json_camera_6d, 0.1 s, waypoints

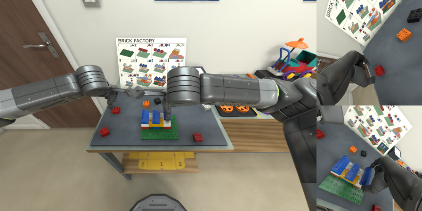R 36 25 437, 0 70 72, -1 -72 70, 40, tips 15 9 125, 15 82 126, 6 45 63, -10 42 57, -22 42 51. L -219 -10 512, -26 67 70, -1 72 -70, 24, tips 15 -20 124, 15 -74 125, 6 -44 74, -10 -40 66, -21 -39 59. Base. Head 0 34. Camera 435, 0 -70 -72
{"right": {"position": [0.036, 0.025, 0.437], "rotation": [-1.000, 0.006, -0.004, -0.007, -0.717, 0.698], "gripper": 0.040, "thumb": [0.015, 0.009, 0.125], "index": [0.015, 0.082, 0.126], "middle": [0.006, 0.045, 0.063], "ring": [-0.010, 0.042, 0.057], "little": [-0.022, 0.042, 0.051]}, "left": {"position": [-0.219, -0.010, 0.512], "rotation": [0.966, 0.189, 0.175, -0.014, 0.717, -0.697], "gripper": 0.024, "thumb": [0.015, -0.020, 0.124], "index": [0.015, -0.074, 0.125], "middle": [0.006, -0.044, 0.074], "ring": [-0.010, -0.040, 0.066], "little": [-0.021, -0.039, 0.059]}, "base": [0.000, 0.000, 0.000], "head": [-0.002, 0.595]}

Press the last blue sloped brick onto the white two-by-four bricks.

{"right": {"position": [0.036, 0.026, 0.439], "rotation": [-1.000, 0.006, -0.007, -0.009, -0.717, 0.697], "gripper": 0.024, "thumb": [0.016, 0.023, 0.124], "index": [0.016, 0.068, 0.125], "middle": [0.006, 0.045, 0.063], "ring": [-0.010, 0.043, 0.056], "little": [-0.021, 0.040, 0.053]}, "left": {"position": [-0.219, -0.009, 0.513], "rotation": [0.966, 0.188, 0.175, -0.014, 0.717, -0.697], "gripper": 0.024, "thumb": [0.015, -0.020, 0.124], "index": [0.015, -0.074, 0.125], "middle": [0.006, -0.044, 0.074], "ring": [-0.010, -0.040, 0.067], "little": [-0.021, -0.039, 0.059]}, "base": [0.000, 0.000, 0.000], "head": [-0.018, 0.599]}
